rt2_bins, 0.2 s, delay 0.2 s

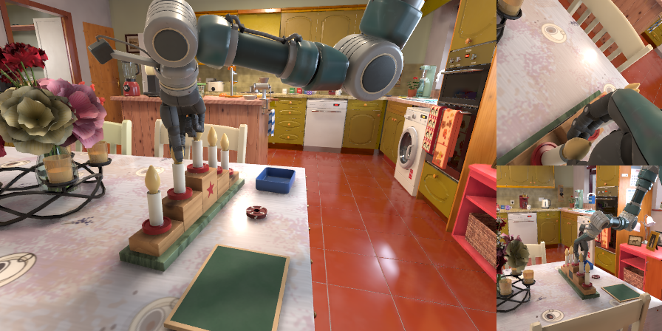R 511 -190 168, 1 1 -100, 27 -96 -1, 16, tips 10 29 124, 24 59 125, 9 60 126, -10 43 56, -22 41 51. Base. Camera 314 284 297, 11 -95 -30, -99 -13 2

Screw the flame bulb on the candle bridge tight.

0 128 128 128 128 128 128 252 129 128 128 128 128 128 128 128 128 128 128 128 128 128 128 128 128 128
